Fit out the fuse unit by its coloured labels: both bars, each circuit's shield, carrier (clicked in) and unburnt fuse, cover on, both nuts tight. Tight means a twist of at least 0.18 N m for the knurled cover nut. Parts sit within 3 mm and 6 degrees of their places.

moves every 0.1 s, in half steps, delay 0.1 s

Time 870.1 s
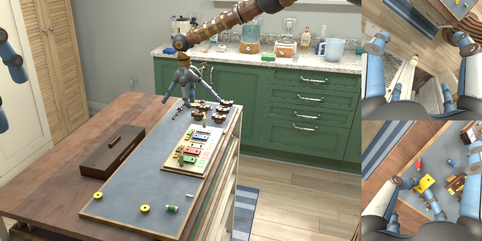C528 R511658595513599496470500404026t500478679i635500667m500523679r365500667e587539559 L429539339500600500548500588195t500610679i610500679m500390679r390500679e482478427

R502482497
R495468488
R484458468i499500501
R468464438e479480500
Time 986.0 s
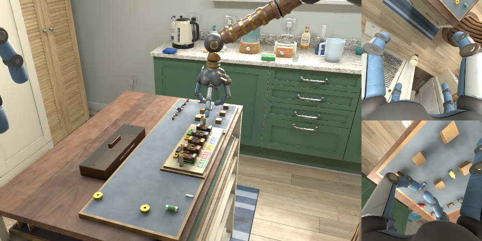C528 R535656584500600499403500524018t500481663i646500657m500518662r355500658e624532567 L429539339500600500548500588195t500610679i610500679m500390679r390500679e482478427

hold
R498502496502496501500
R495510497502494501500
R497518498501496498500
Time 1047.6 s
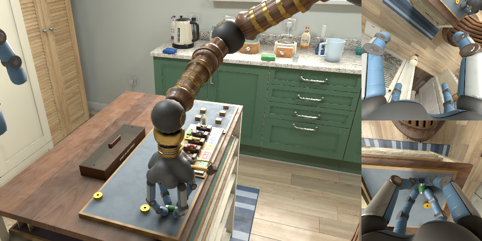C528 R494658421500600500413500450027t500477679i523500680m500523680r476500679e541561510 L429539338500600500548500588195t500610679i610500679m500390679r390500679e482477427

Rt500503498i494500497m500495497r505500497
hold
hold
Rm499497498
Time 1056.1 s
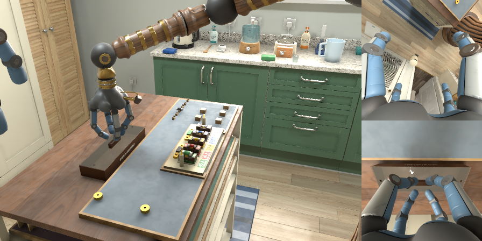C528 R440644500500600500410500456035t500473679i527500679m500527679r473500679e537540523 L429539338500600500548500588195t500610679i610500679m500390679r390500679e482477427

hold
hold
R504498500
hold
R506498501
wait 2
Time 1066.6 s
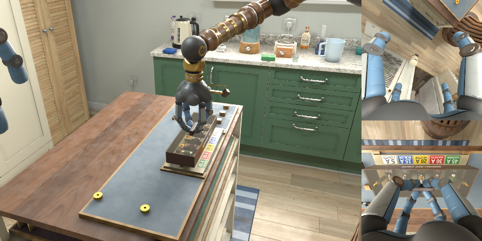C528 R512639501500600500410500456018t500481677i518499677m499519677r481501677e593541561 L429539339500600500548500588195t500610679i610500679m500390679r390500679e482478427

R501508498t498513492
R503506499t498513492
R504502498t498513493
Rt498513493
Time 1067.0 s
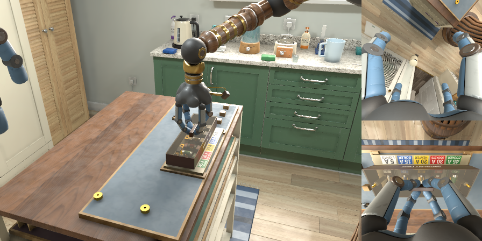C528 R512641501500600500410500456018t500481677i518499677m499519677r481501677e593542560 L429539339500600500548500588195t500610679i610500679m500390679r390500679e482478427

Rt498513493
Rt498513492
Rt498513492
R501498498t499507497i491504496m504490495r509496496
Rt500500501i499500500m500499500r501500500
R501498498t500499500i501500500m500501500r499500500
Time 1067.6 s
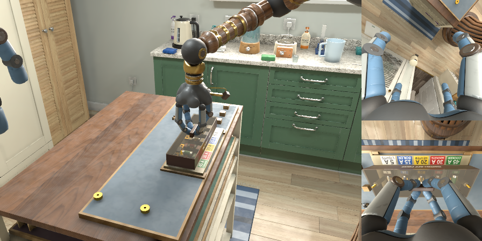C528 R512641501500600500410500456018t500481677i518499677m499519678r481501677e593542560 L429539339500600500548500588195t500610679i610500679m500390679r390500679e482478427

Rt500498499i502501499m501502499r499499499
Rt500498499i502501499m501502499r498499499
Rt500497500i503501500m501503500r498499500
Rt500495501i507502501m502506501r494498501
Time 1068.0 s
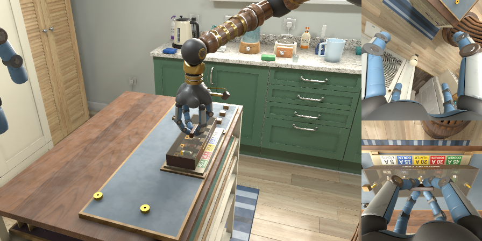C528 R512641501500600500410500456023t500478678i520498677m498521677r478502678e593542560 L429539339500600500548500588195t500610679i610500679m500390679r390500679e482478427

Rt500495501i508502501r494498501
Ri506501501
Rr498500501
Rt500499500
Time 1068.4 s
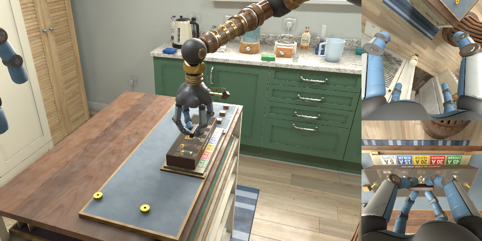C528 R512641501500600500410500456034t500473679i527500678m500527678r473500678e593542560 L429539339500600500548500588195t500610679i610500679m500390679r390500679e482478427

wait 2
R501484498
R500468496500498500500
R495452484500488500500e478468506
R487446465500474500500
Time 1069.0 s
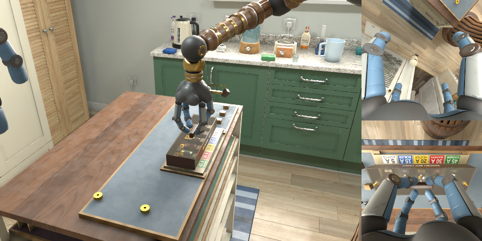C528 R512637501500600500411500454035t500472679i528500678m500527678r472500679e591538561 L429539339500600500548500588195t500610679i610500679m500390679r390500679e482478427

R471462429500452500500
R457488397500432500500
R450500385500424500500e377486446
R449498384500422500500e379484438
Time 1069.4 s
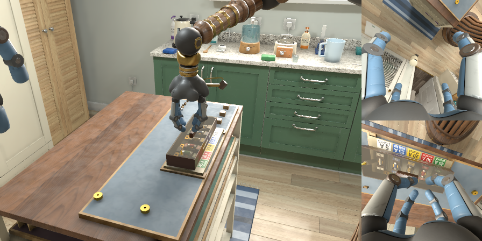C528 R506631487500600500431500428035t500472679i528500678m500527678r472500679e578535557 L429539339500600500548500588195t500610679i610500679m500390679r390500679e482478427

R451498383500422500500e385488430
R453498384499424502500e392490423
R453498384499424502500e398488417
R452498386499422502500e405488412
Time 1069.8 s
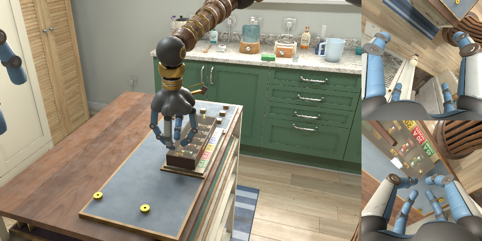C528 R494631462501600500483500402035t500472679i528500679m500527678r472500679e552531543 L429539338500600500548500588195t500610679i610500679m500390679r390500679e482478427

R452504386499422502500e413492407
R453512388499424502500e423498404
R458530396499424502500e434510401
R463548408499428502500e449520404
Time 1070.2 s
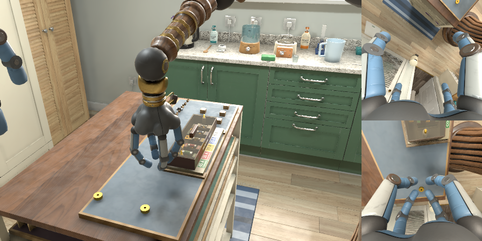C528 R482633434501600501547500412035t500472679i528500679m500527678r472500679e529529516 L429539338500600500548500588195t500610679i610500679m500390679r390500679e482478427

R476560433499438502500e467528424
R485562462499450502500e484528447
R495552484497462501500e494526469
R500540496497474501500e502522485
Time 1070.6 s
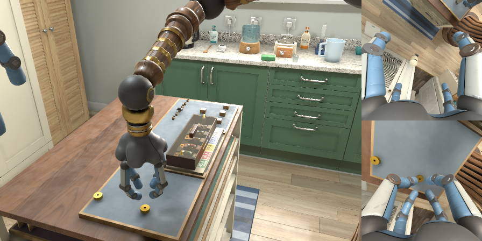C528 R476644421501600501578500438035t500472679i528500679m500527678r472500679e524533504 L429539338500600500548500588195t500610679i610500679m500390679r390500679e482478428

R502528501498484503500e502516492
R502518501499488502500
R503510502
R503506502499498502500
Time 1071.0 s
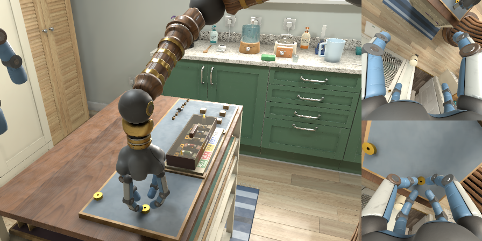C528 R476651420501600500587499451035t500472679i528500679m500527678r472500679e523536501 L429539338500600500548500588195t500610679i610500679m500390679r390500679e482477428

hold
hold
hold
hold
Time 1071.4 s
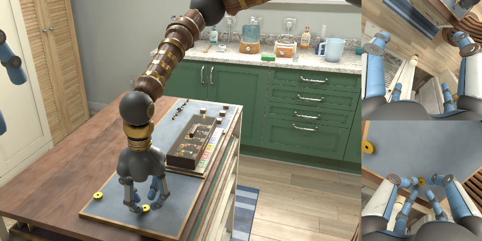C528 R476652420500600500587500451035t500472679i528500679m500527678r472500679e524537502 L429539338500600500548500588195t500610679i610500679m500390679r390500679e482477427

hold
R503498502
hold
hold
R503498502
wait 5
R500502504500498500500
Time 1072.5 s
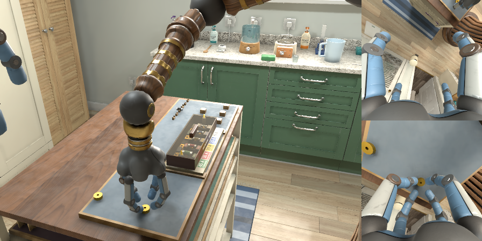C528 R476652421500600500587500451035t500472679i528500679m500527678r472500679e524537502 L429539338500600500548500588195t500610679i610500679m500390679r390500679e482477427

R496508507
R498516503
R502522501
R503520502
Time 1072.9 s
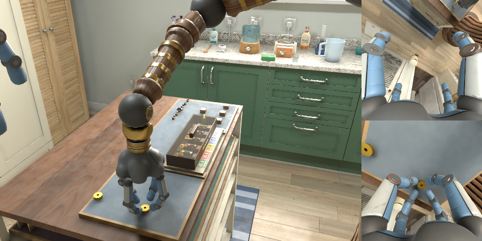C528 R475655421501600500588499452035t500472679i528500679m500527678r472500679e524539501 L429539338500600500548500588195t500610679i610500679m500390679r390500679e482477427

R503514502
hold
R503500499
hold
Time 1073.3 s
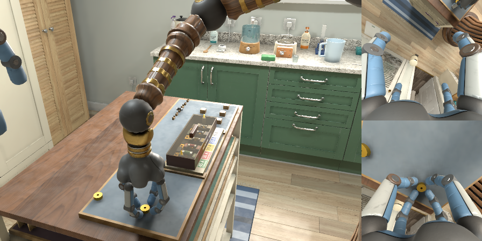C528 R475658421500600500588500452035t500472679i528500679m500527678r472500679e525540501 L429539338500600500548500588195t500610679i610500679m500390679r390500679e482477427

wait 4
Rt500504500i496500500m500496500r506500499
hold
Rt500505500i495500500m500496500r505500500
Rt500505500i495500500m500496500r505500500
Rt500504500i495500500m500496500r504500500
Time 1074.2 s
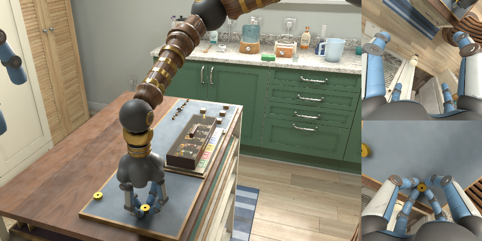C528 R475658421500600500588500452028t500476679i524500679m500524679r477500679e525540501 L429539338500600500548500588195t500610679i610500679m500390679r390500679e482477427

Rt500505500i495500500m500495500r505500500
Rt500501500i498500499m500498499r503500499
Rt500504497i494500496m500494496r507500496
Rt500506496i491500494m500491494r510500494
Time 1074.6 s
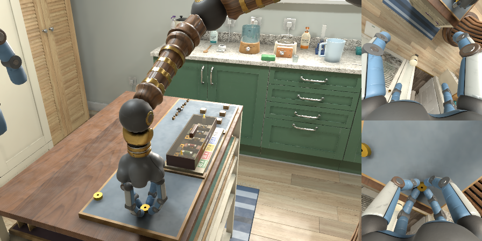C528 R475657421500600500588500452023t500479680i522500680m500522680r479500680e525540501 L429539338500600500548500588195t500610679i610500679m500390679r390500679e482477427

Ri491500495m500491495
Rt500505497i492500496m501492496
Rm501493497
hold
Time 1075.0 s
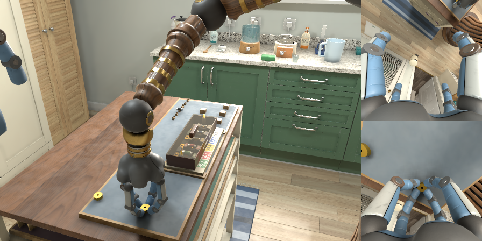C528 R475658421500600500588500452022t500480678i521500678m499521678r480500679e525540500 L429539338500600500548500588195t500610679i610500679m500390679r390500679e482477427

Rr508501496
hold
R503492502500498500500
R503482502500496500500
